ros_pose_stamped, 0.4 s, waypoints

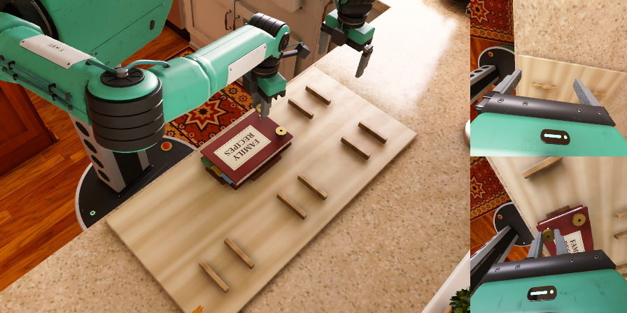R 461 97 1000, 1 -1 -100, 94 -34 1, 24. L 533 344 1013, 1 0 -100, 99 -14 1, 110. Base. Camera 830 -474 1751, -36 46 -82, 79 62 0
right_pose: {position: {x: 0.4605, y: 0.0971, z: 0.9995}, orientation: {x: 0.820, y: 0.573, z: 0.000, w: 0.008}}
right_gripper: {position: 0.0240}
left_pose: {position: {x: 0.5326, y: 0.3436, z: 1.0129}, orientation: {x: 0.756, y: 0.655, z: 0.003, w: 0.003}}
left_gripper: {position: 0.1100}
base: {forward: 0.0000, left: 0.0000, turn_left: 0.000}

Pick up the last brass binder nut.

right_pose: {position: {x: 0.4603, y: 0.0958, z: 0.9797}, orientation: {x: 0.820, y: 0.573, z: 0.000, w: 0.008}}
right_gripper: {position: 0.0000}
left_pose: {position: {x: 0.5326, y: 0.3433, z: 1.0130}, orientation: {x: 0.756, y: 0.655, z: 0.003, w: 0.002}}
base: {forward: 0.0008, left: 0.0001, turn_left: 0.000}
